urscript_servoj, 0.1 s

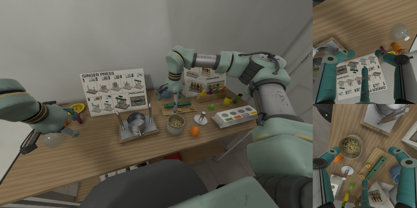R joints 103 43 -98 101 -115 107 -150, 504 -224 198, 0 1 -100, 99 -11 0, 125, tips 0 -71 147, 61 35 147, -61 35 147. L joints 144 43 -145 134 -111 63 164, 439 250 231, 37 3 -93, -16 99 -3, 56, tips 0 36 147, 31 -18 146, -31 -18 147. Torso joints 403. Base. Head -16 43. Camera 105 -23 593, 70 -20 -69, -27 -96 0
servoj([1.7953, 0.7461, -1.7137, 1.7571, -2.0058, 1.8705, -2.6259]) # right
rq_move(31) # right
set_thumb([0.000, -0.071, 0.147]) # right
set_index([0.061, 0.035, 0.147]) # right
set_middle([-0.061, 0.035, 0.147]) # right
servoj([2.5192, 0.7479, -2.5312, 2.3418, -1.9437, 1.0918, 2.8537]) # left
rq_move(155) # left
set_thumb([0.000, 0.036, 0.147]) # left
set_index([0.031, -0.018, 0.146]) # left
set_middle([-0.031, -0.018, 0.147]) # left
set_torso([0.403])
set_base([0.000, 0.000, 0.0000])
set_head([-0.2783, 0.7527])

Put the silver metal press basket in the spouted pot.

servoj([1.7186, 0.8642, -1.7024, 1.9577, -2.0656, 1.8246, -2.4815]) # right
rq_move(30) # right
set_index([0.062, 0.035, 0.147]) # right
servoj([2.5201, 0.7464, -2.5308, 2.3388, -1.9395, 1.0922, 2.8500]) # left
set_index([0.031, -0.018, 0.147]) # left
set_middle([-0.032, -0.018, 0.147]) # left
set_torso([0.402])
set_base([0.000, 0.000, -0.0004])
set_head([-0.2797, 0.7527])
